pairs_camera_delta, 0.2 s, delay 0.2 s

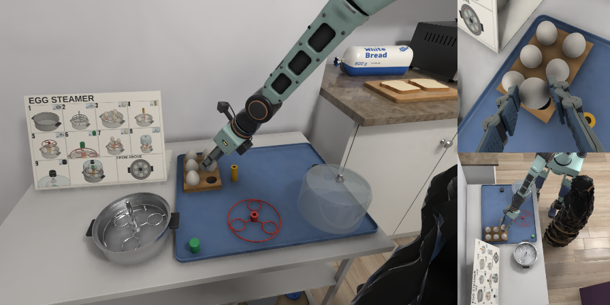R -56 25 735, -48 47 74, 57 -47 67, 41. Base. Camera 544, 0 -82 -57

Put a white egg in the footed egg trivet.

position x=-31 y=-68 z=-62 rotation rx=+0.6 ry=-1.5 rz=-0.6 grip=-1 | base forward=+0 left=+0 turn_left=+0.0
